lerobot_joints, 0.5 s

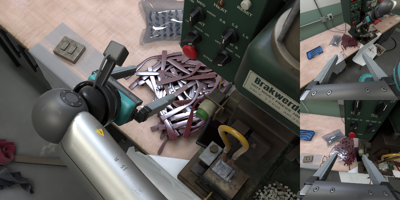R joints 68 90 -62 143 49 -87 -98, 373 -349 1230, 63 -34 -70, -48 -88 0, 80. L joints 55 48 -7 142 -79 91 19, 295 70 1360, 36 -72 -59, -89 -46 1, 80. Torso joints 428. Camera 97 -425 1793, 40 11 -91, 21 -98 -3
{"right_j1.pos": 67.7, "right_j2.pos": 90.0, "right_j3.pos": -62.1, "right_j4.pos": 143.4, "right_j5.pos": 49.5, "right_j6.pos": -86.6, "right_j7.pos": -98.1, "right_grip.pos": 100, "left_j1.pos": 54.8, "left_j2.pos": 48.3, "left_j3.pos": -7.1, "left_j4.pos": 142.3, "left_j5.pos": -79.1, "left_j6.pos": 90.5, "left_j7.pos": 19.5, "left_grip.pos": 100, "t1.pos": 427.5}

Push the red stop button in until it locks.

{"done": true}
